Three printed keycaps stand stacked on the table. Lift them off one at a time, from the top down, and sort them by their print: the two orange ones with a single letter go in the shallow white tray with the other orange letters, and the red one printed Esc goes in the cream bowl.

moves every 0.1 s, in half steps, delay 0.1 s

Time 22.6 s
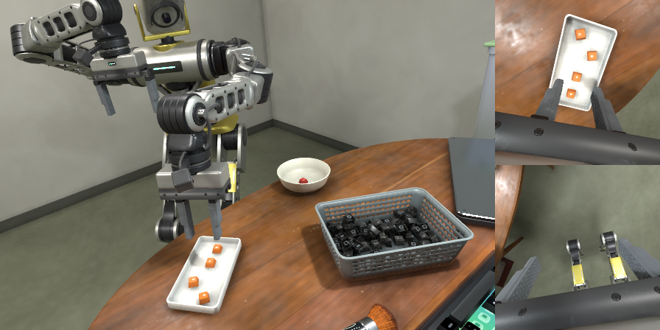C528 R426551425500600500402500518110e363508457 L470589356498599486402500518041e498543430

L500452504
L500468504
L501484503
hold
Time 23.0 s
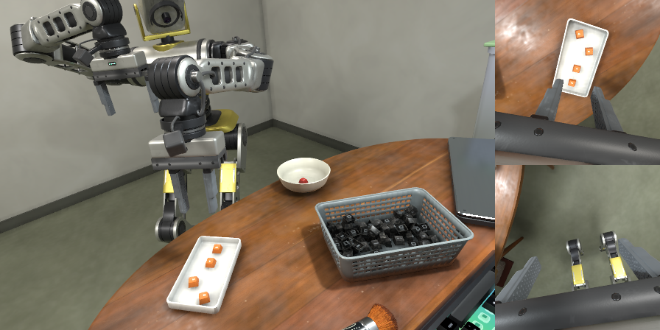C528 R426551425500600500402500518110e363508457 L470577357498599486402500518041e498537430

hold
hold
hold
hold
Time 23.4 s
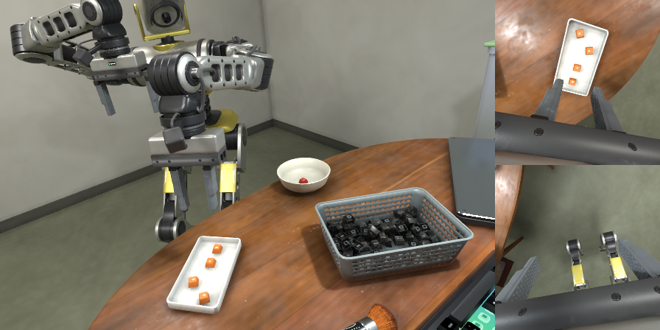C528 R426551425500600500402500518110e363508457 L470577357498599486402500517041e499537430

hold
hold
hold
hold
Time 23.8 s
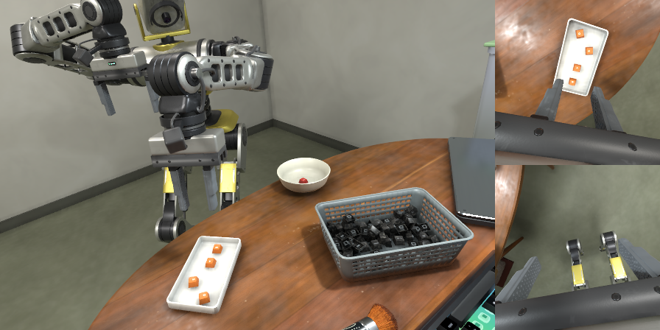C528 R426551425500600500402500518110e363508457 L470577357498599486402500517041e499537430

hold
hold
hold
hold
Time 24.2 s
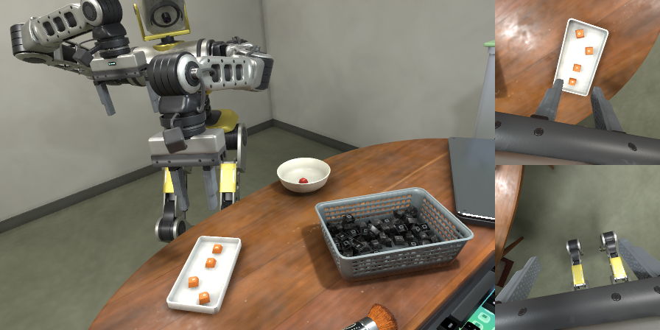C528 R426551425500600500402500518110e363508457 L470577357498599486402500517041e498537430

hold
hold
hold
hold
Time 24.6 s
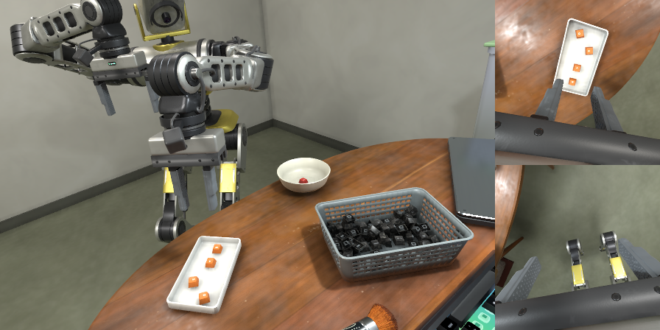C528 R426551425500600500402500518110e363508457 L470577357498599486402500517041e498537430

done
